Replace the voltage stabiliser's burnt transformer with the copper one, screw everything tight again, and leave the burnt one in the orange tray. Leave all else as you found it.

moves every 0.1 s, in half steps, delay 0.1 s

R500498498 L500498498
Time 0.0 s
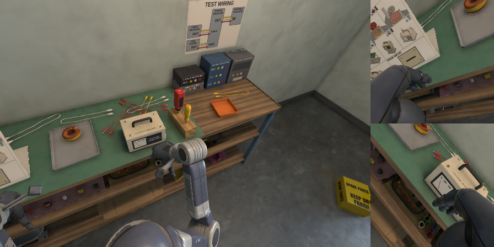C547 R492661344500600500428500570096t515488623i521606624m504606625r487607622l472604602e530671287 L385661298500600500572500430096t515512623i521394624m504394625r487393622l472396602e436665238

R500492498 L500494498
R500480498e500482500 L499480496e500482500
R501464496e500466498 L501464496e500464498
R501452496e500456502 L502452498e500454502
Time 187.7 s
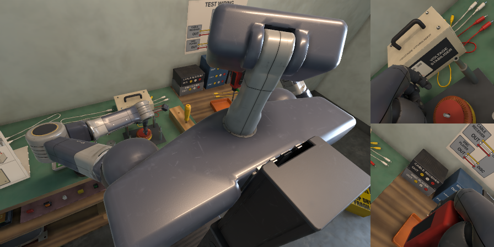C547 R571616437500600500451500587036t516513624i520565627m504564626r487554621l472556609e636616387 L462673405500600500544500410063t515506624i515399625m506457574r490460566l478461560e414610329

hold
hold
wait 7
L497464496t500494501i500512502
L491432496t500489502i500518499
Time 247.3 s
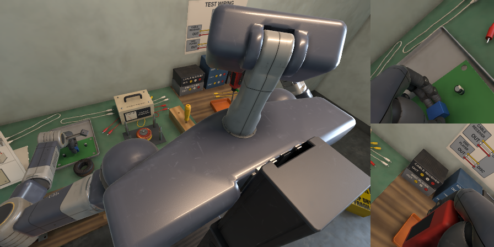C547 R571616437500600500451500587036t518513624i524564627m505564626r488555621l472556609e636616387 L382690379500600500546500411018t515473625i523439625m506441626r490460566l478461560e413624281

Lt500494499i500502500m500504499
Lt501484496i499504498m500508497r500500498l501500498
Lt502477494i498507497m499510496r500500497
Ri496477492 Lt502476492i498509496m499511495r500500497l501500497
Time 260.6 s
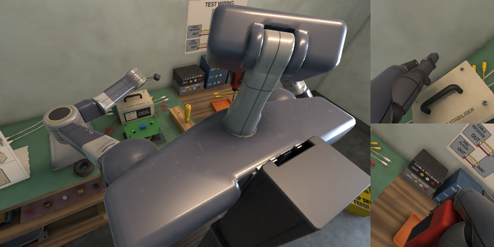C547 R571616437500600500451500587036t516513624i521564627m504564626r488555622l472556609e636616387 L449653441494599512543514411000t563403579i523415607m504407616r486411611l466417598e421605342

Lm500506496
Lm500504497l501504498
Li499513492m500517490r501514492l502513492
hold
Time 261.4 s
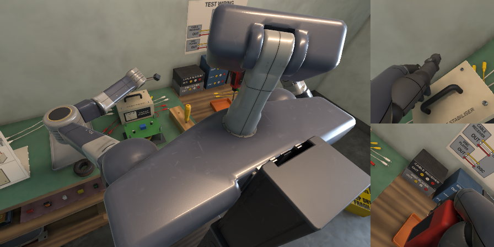C547 R571616437500600500451500587036t516513624i521564627m504564626r488555622l472556609e636616387 L449653441494599512543514411000t564404580i523432598m505430603r488435598l470442584e421605342

Lt501500500i500502499m500502499r500502499
Lt502501500l501506502
hold
Ll502505502
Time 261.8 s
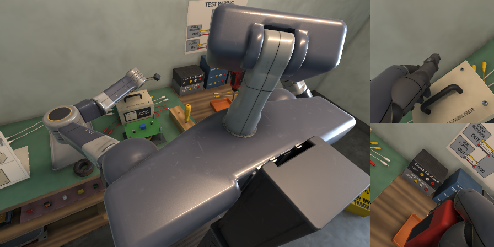C547 R571616437500600500451500587036t516513624i521564627m504564626r488555622l472556609e636616387 L449653441494599512543514411000t564404580i523435596m505433601r488438596l470445584e421605342

Ll501493505
Ll500490506
Ll499490506
Ll499494504
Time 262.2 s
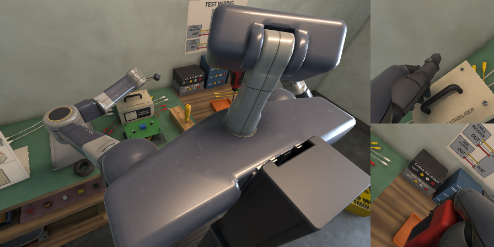C547 R571616437500600500451500587036t516513624i521564627m504564626r488555622l472556609e636616387 L449653441494599512543514411000t565405580i523435596m505433601r488438596l471440591e421605342

Ll500496504
Ll500496504
Ll500497503
Ll500496503
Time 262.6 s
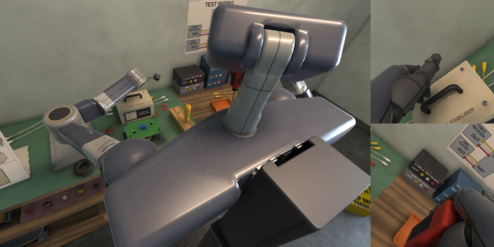C547 R571616437500600500451500587036t516513624i521564627m504564626r488555622l472556609e636616387 L449653441494599512543514411000t565405580i523435596m505433601r488438596l471434596e421605342

Ll500496503
Rt503536491i499476491m501488496 Ll500496503
L492508512l499496503
L481524537500500502500l499496502
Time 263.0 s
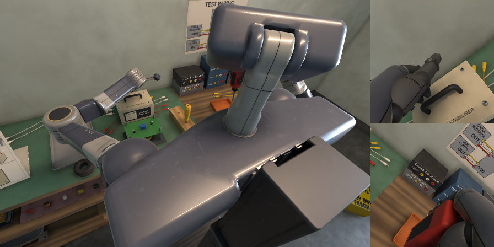C547 R571616437500600500451500587036t516513624i523564627m505564627r488554622l472556609e636616387 L449653441494599512543514411000t565405580i523435596m505433601r488438596l471429600e421605342

L473540550l499496502
L473548550l500496502e528520529
Rt504536490i496476490m500488495 L481554537l500496502e525522523
L489558516l500496502e516526511
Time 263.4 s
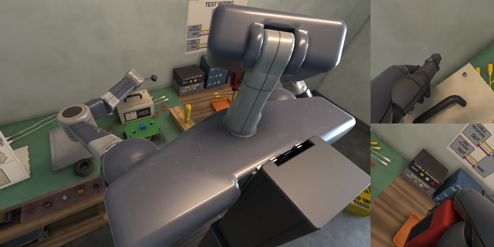C547 R571617438500600500451500587036t516513624i523564627m505564627r488554621l472556609e636616387 L443664453494599512543513410000t565405580i523435596m505433601r488438596l470423603e428610349

L499550496l500496501
L506534480l499495501
L514518469l499495501
L515506462l499496501
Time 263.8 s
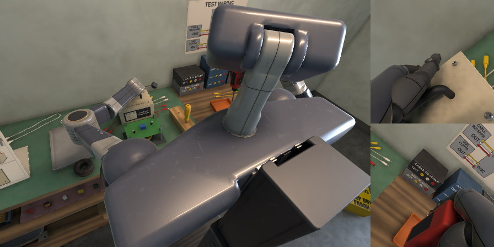C547 R571616437500600500451500587036t516513624i521564627m505564627r488554621l472556609e636616387 L444672451494599512542514411000t565405580i523435596m505433601r488438596l470418605e428614348

L512500469l500496501
L505500483l500495500
L501500494l500495500
Ll499495500
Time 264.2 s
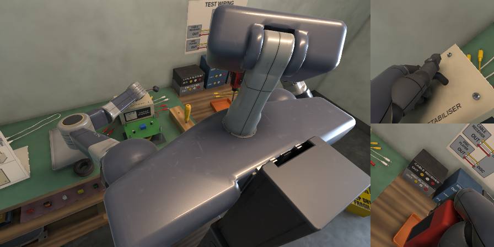C547 R571616437500600500451500587036t516513624i521564627m505564627r488554621l472556609e636616387 L446673446493599513543514411000t565405580i523435596m505433601r488438596l469411606e425615345

Ll499495500
L499492496493500497500l499495499
L499484494482502491500l499494499
L501476494475504489500l499495498
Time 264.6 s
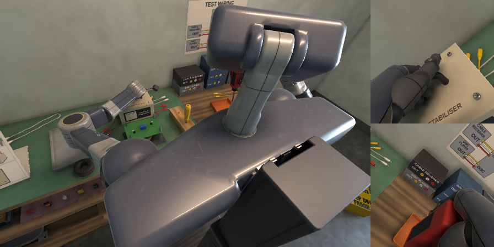C547 R571616437500600500451500587036t516513624i521564627m505564627r488554621l472556609e636616387 L446671446497600506542507410000t565405580i523435596m505433601r488437596l468403605e426614346

L503466495475504489500l499495498e515470524
L503450495479504488500l499495498e513462522
L503434493482504489500l500497499
L500420492487502495500l500497499
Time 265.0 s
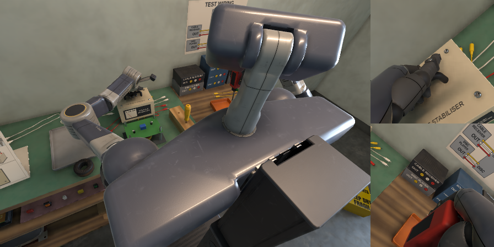C547 R571617438500600500451500587036t516513624i521564627m505564627r488554621l472556609e637616387 L447662444505599488539487409000t565405580i523434597m505433601r488437597l467397603e429607350

L500408492493502497500l500496498
Rt505536490 L501406484496502499500
Re497498505 L502414467496500499500e490454490
L504428450495500497500
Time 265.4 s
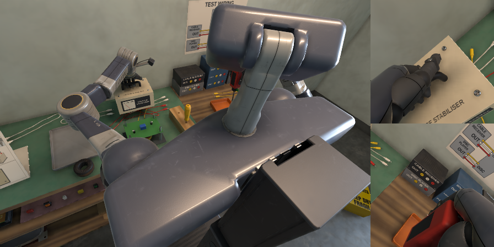C547 R571617438500600499451500587036t518513624i521564627m505564627r488554621l472556609e636616387 L447644440507598483538482409000t565405580i523434597m505433601r488437597l467393601e428597350

L505446432495500497500
L507466415493500497500
L508484400491500498500e461494447
L511494394491500496500e462494442
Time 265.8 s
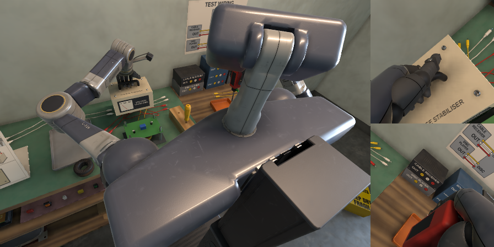C547 R571617437500600500451500587036t518513624i521564627m505564627r488554621l472556609e636616387 L449636423509597478538476410000t565405580i523434597m505433601r487437597l467393601e420594340

L511500394491500496500e463502438
Rt502536491 L510502398491500496500e470506445
L510502406491500496500e475506448
L508502421491500496500e481504455
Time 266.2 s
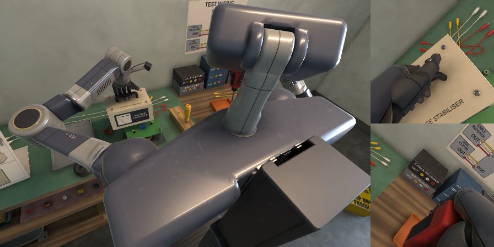C547 R571616437500600500451500587036t518513624i521564627m505564627r488554621l472556609e636616387 L452637401512595472537469412000t565405580i523434597m505433601r487437597l467393601e413595327

L506500438493500497500
L505500456496500499500
L504498471
L501498484
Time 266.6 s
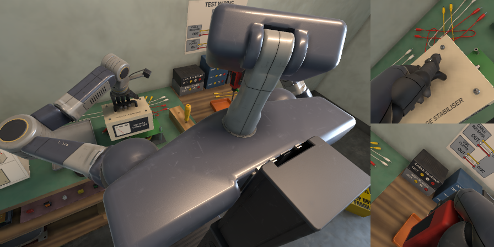C547 R571616437500600500451500587036t518513624i521564627m505564627r488554621l472556609e636616387 L453637391513594468536466413000t565405580i523434597m505433601r487437597l467393601e411595322

hold
L502498498500502500500
L502496498i500501499
Rt501536491i499476491
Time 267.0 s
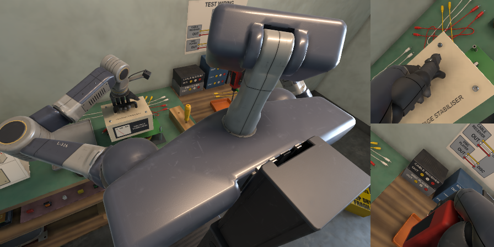C547 R571616438500600500451500587036t518513624i521564627m505564627r488554621l472556609e636616387 L453637390513594468535465413000t565405580i523434597m505433601r487437597l467393600e410596321

hold
hold
hold
hold
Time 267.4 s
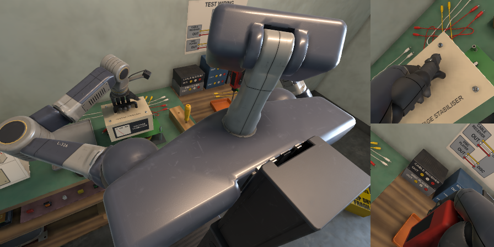C547 R571616437500600500451500587036t516513624i523564627m506564627r488554621l472556609e636616387 L453637390513594468535465413000t565405580i523434597m505433601r487437597l467393600e410596321

hold
hold
hold
L524498507
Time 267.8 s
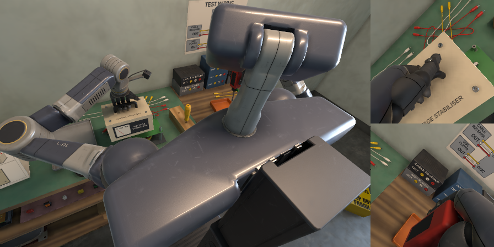C547 R571616437500600500451500587036t516513624i523564627m506564627r488554621l472556609e636616387 L453637390513594468535465413000t565405580i523434597m505433601r487437597l467393600e410596321

Rt504536490 L547502519502498502500
L551510522504498501500e517498544
L545520520e515500536
L535532513
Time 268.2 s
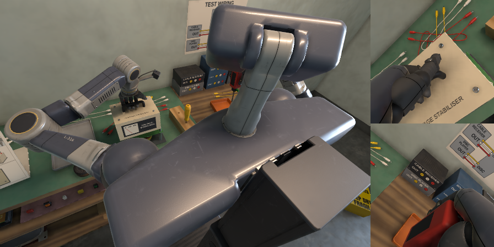C547 R571617438500600500451500587036t517513624i523564627m506564627r488554621l472556609e636616387 L462639394513594469536466413000t565405580i523435596m505433601r487437597l467393600e413595327

L524542507502500502500
L515552503
L508558500
L502556498e500524498
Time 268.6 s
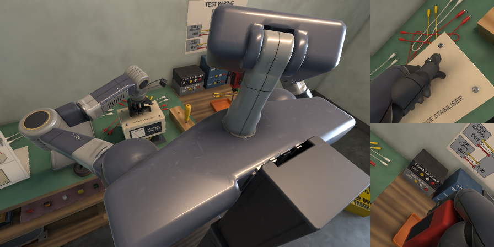C547 R571616437500600500451500587036t517513624i523564627m506564627r488554621l472556609e636616387 L467650397513594469536466413000t565405580i523434596m505433601r487437597l467393600e415600332

L499550496
L499536496
L500526498
L500516498
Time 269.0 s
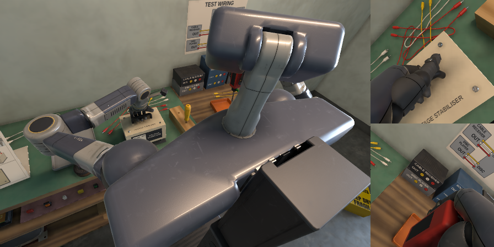C547 R571616438500600500451500587036t517513624i523564627m506564627r488554621l472556609e636616387 L467661397513594469536466413000t565405580i523435596m505433601r487437597l467393600e415605332

L500508498
hold
hold
hold
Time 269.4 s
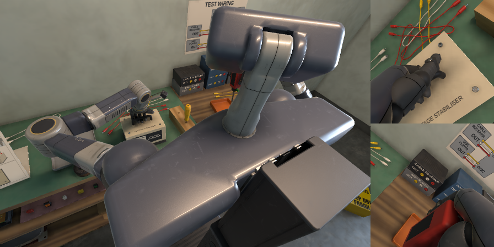C547 R571616438500600500451500587036t517513624i523564627m506564627r488554621l472556609e636616387 L467663397513594469537467413000t565405580i523434596m505433601r487437597l467393600e415607332

hold
hold
hold
hold
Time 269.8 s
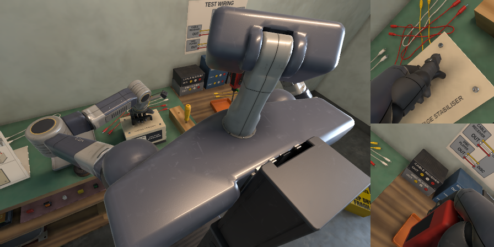C547 R571616437500600500451500587036t517513624i523564627m506564627r488554621l472556609e636616387 L467663397513594469537467413000t565405580i523434596m505433601r487437597l467393600e415607332

hold
hold
Rt504536490i496475490 L499498496
L499500494
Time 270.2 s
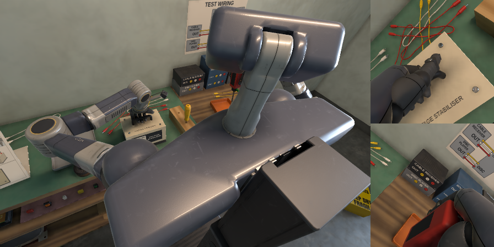C547 R571616438500600500451500587036t517513624i523564627m506564627r488554621l472556609e636616387 L467663397513594469537467413000t565405580i523434596m505433601r487437597l467393600e415607332

L499502494502498502500
Ri502477491r500501500 L497504496
L498504498
L500502498
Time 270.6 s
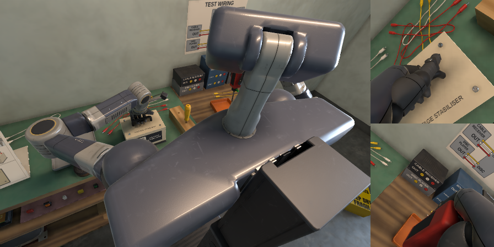C547 R571616437500600500451500587036t519513624i521565627m505563626r488554621l472556609e636616387 L467665396513594470537467413000t565405580i523434596m505433601r487437597l467393600e415608331

Rt500536491i499476491 L500500498
L497498496
L497496495
L498496492
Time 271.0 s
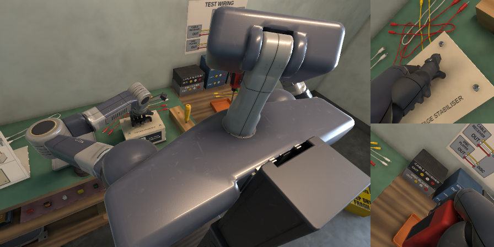C547 R571616438500600500451500587036t519513624i522564627m505563627r488555621l472556609e636616387 L466665396512594470537467413000t565405580i523434596m505433601r487437597l467393600e415608331

L503496495
L505496497
L504496499
L504496501
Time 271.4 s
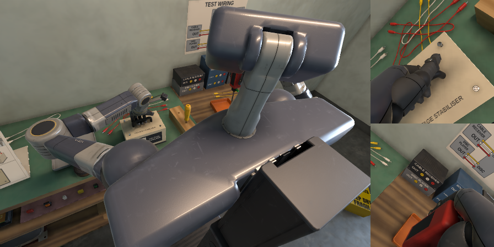C547 R571616438500600500451500587036t519513624i522564627m505563627r488555621l472556609e636616387 L467665396512594470537467413000t565405580i523434596m505433601r487437597l467393600e415608331

L502496502
Rt500536491 L500496502
L496496503
L494496501
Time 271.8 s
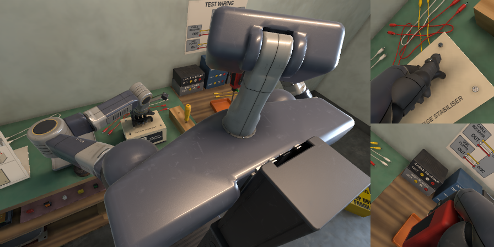C547 R571616438500600500451500587036t518513624i522564627m505564627r488555621l472556609e636616387 L468665397512594470537467413000t565405580i523434596m505433601r487437597l467393600e415608332

L494496499
hold
L495496497
L495496495
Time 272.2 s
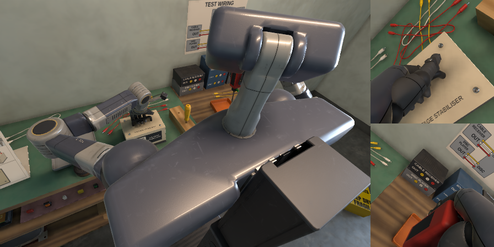C547 R571616438500600500451500587036t518513624i522564627m505564627r488555621l472556609e636616387 L466665397512594470537467413000t565405580i523435596m505433601r487437597l467393600e415608332

L496496493
L500496492
Rt500536491 L500496492
L503496493
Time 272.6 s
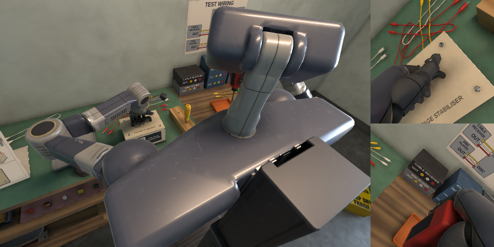C547 R571616437500600500451500587036t517513624i522564627m505564627r488555621l472556609e636616387 L466665396512594470537467413000t565405580i523435596m505433601r487437597l467393600e415608331

hold
L504496499
L502496502
hold
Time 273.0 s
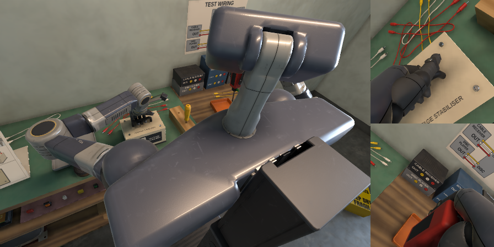C547 R571616437500600500451500587036t516513624i522564627m505564627r488555621l472556609e636616387 L467665396512594470537467413000t565405580i523435596m505433601r487437597l467393600e415609331

hold
L498496498
hold
hold
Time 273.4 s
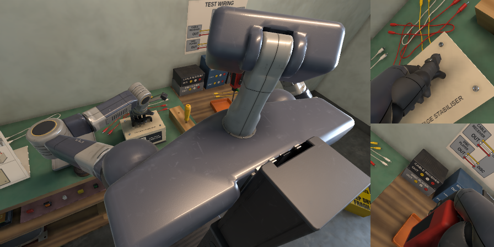C547 R571616437500600500451500587036t516513624i522564627m505564627r488555621l472556609e636616387 L467665396512594470537467413000t565405580i523434596m505433601r487437597l467393600e415609331

hold
L500500498504500501500
L500502498507500503500e500496498
L500504498509500504500e497496495
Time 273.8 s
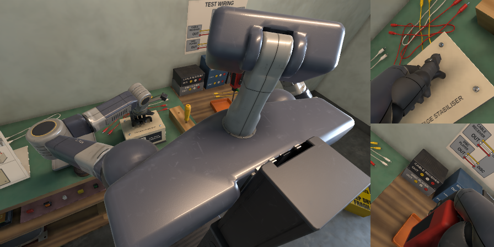C547 R571616438500600500451500587036t516513624i522564627m505564627r488555621l472556609e636616387 L467666396512595471538468413000t565405580i523434596m505433601r487437597l467393600e415609331

L500504498509502504500
L501504496509500504500
L500502498509500504500
L500502498509500504500
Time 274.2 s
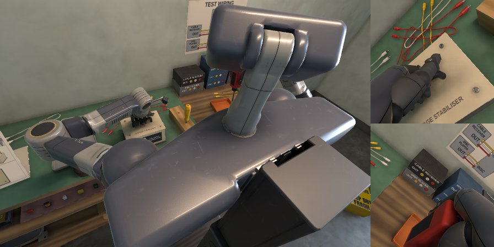C547 R571616437500600500451500587036t516513624i522564627m505564627r488555621l472556609e636616387 L467668397509597477538475411000t565405580i523435596m505433601r487437597l467393600e414609330

L498504498511500504500
L498504498515498505500
L498504498520496510500
Rt503536491 L498506500527496513500
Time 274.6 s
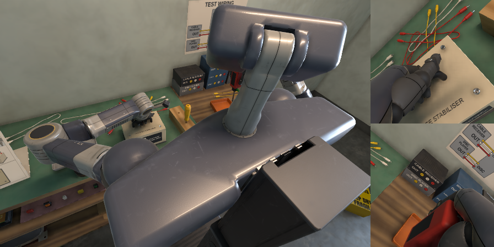C547 R571616437500600500451500587036t516513624i522564627m505564627r488555621l472556609e636616387 L466669397504599488540487409000t565405580i523435596m505433601r487437596l467393600e414611328

L498506502531496512500e500514492
L498504502529496513500
L499504504527498511500
L493502516518498507500
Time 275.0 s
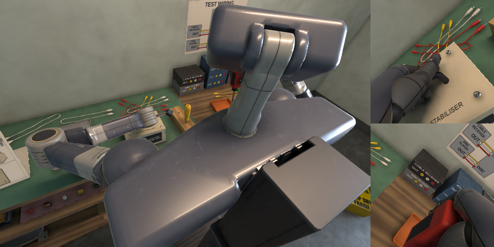C547 R571616437500600500451500587036t517513624i522564627m505564627r488555621l472556609e636616387 L466671400495599509542511410000t565405580i523435596m505433601r487437596l467393600e414614326

L487498527509498502500i500499500e504498507
L484488532
L484476530
L489450515
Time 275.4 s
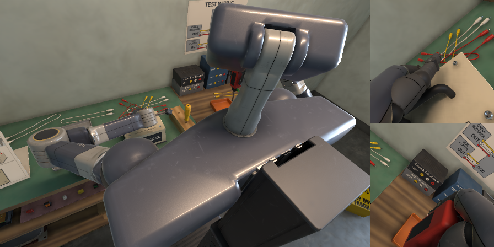C547 R571617438500600500451500587036t517513624i522564627m505564627r488555621l472556609e636616387 L463668407494599513543514411000t565405580i523434596m505433601r488438596l467393600e414613328

L496426501e497458507
L499428496e497460505
L501446496e496470501
L499470496
